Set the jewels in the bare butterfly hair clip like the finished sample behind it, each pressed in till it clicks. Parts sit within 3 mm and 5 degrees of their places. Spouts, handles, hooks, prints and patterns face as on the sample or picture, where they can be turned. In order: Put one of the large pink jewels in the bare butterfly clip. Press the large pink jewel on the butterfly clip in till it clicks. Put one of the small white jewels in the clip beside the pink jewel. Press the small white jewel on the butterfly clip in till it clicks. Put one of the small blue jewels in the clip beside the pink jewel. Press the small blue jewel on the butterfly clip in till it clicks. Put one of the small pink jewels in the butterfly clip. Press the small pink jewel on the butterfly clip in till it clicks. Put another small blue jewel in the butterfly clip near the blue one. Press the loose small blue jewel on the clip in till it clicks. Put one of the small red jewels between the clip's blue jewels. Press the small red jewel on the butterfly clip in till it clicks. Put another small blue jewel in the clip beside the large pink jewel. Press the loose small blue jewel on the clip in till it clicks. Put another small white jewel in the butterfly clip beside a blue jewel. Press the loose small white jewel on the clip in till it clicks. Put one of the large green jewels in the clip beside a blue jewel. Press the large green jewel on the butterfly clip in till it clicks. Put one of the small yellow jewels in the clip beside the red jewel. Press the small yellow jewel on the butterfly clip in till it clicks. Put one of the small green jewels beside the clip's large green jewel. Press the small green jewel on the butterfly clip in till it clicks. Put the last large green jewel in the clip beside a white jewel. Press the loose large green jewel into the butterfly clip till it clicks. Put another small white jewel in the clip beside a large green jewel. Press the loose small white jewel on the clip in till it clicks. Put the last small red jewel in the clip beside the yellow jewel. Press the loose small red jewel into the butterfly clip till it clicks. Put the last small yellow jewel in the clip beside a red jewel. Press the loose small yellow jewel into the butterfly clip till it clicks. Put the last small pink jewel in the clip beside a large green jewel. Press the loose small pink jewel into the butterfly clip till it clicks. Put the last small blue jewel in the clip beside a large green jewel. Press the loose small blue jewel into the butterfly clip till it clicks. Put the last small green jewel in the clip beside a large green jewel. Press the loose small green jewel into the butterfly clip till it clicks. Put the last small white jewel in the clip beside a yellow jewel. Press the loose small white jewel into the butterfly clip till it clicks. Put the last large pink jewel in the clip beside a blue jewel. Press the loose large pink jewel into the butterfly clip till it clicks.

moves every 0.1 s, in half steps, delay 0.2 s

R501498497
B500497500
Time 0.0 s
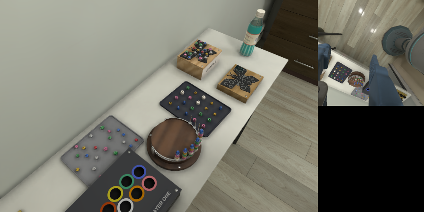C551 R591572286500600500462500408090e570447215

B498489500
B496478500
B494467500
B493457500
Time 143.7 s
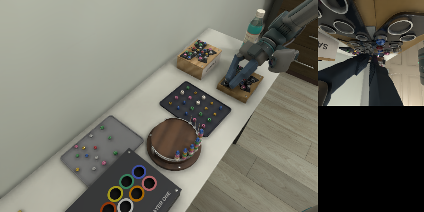C551 R561629377432551447553485417007e605527345

R502498499502502499504
hold
R501498497501500502500
R499498498
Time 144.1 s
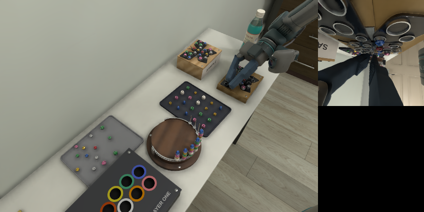C551 R561629377432551448553485416007e605526345

hold
hold
hold
hold
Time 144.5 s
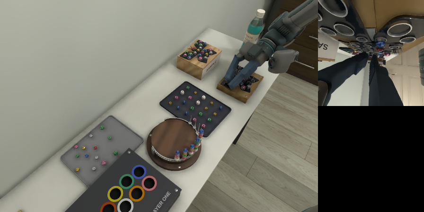C551 R561629377431551448553486416009e605527345

R502488496508502504500
R503478498516502509500
R507478507519500511500
R507486517517498511500
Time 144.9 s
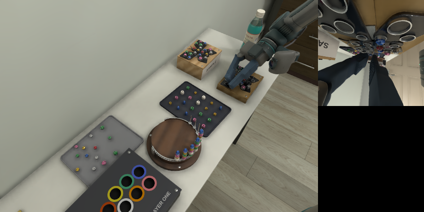C551 R561628377430551450553490416009e606526345

R504496514
R501502504504500502500
R499506498
R501508497
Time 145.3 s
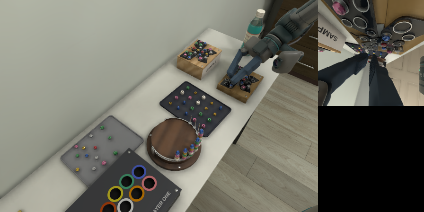C551 R562626380427551454554501416009e608523344

R499512496
R498514497
R498516497
hold
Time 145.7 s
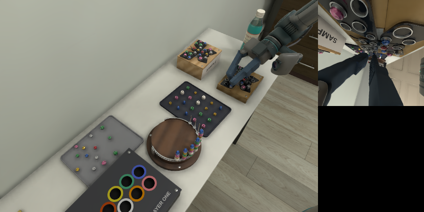C551 R562627380427551455553501415009e608524345

hold
R501500497
R502488499
R502476499
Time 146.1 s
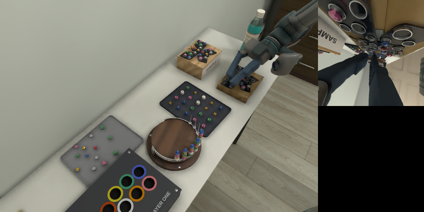C551 R562627380427551454554501416009e608525345

R499466496
R488468489500498500500
R472476480500496500500
R448486465499492498500
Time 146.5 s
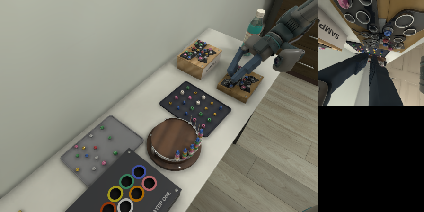C551 R562623379427552455553501415009e608521344

R427494452499490498500
R413496445496488498500
R409496443496488498500
R411498442497488499500
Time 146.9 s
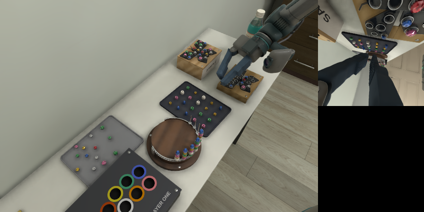C551 R549621372431552450558500419009e600517342

R411498442499488498500
R412496441497488499500
R411496439496488498500
R414498440496488498500
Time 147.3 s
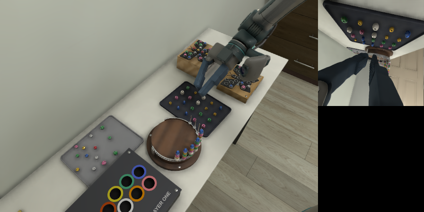C551 R530621360436552443565497424009e587514339

R414498440499488498500
R414498440499488498500
R416498439499488498500
R418496439496488498500
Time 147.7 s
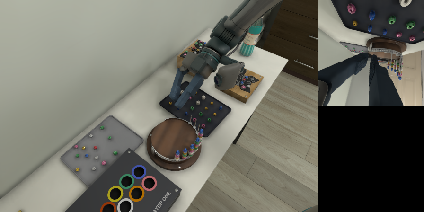C551 R512621348443552437572494430009e573513335

R420496438496488498500
R420498438499488498500
R420498438499488498500
R422498437499490498500
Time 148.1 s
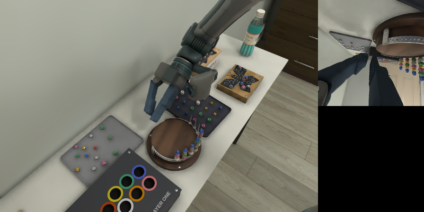C551 R495621335450551430578491438009e560514329

R423500436498490497500
R423504436498488497500
R423512436497488499500
R427522438497488499500
